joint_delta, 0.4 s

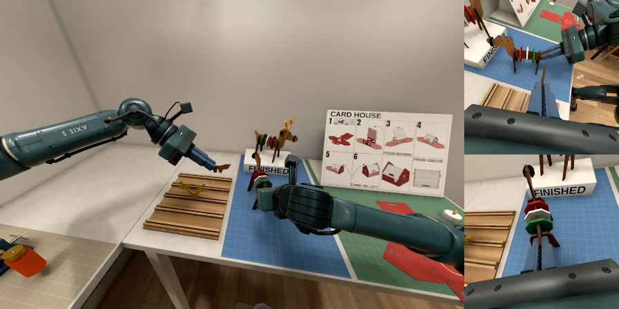R joints 69 32 -76 128 -151 88 72, 466 -37 91, 74 22 -64, 28 -96 0, 3. L joints 95 61 -83 108 -53 60 -42, 450 130 189, 9 -76 -65, -99 -12 1, 3. Torso joints 279. Base. Camera 118 15 430, 84 14 -52, 16 -99 0

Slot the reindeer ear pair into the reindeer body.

R500500500500500499500497 L506341484350431455571497 B500500500
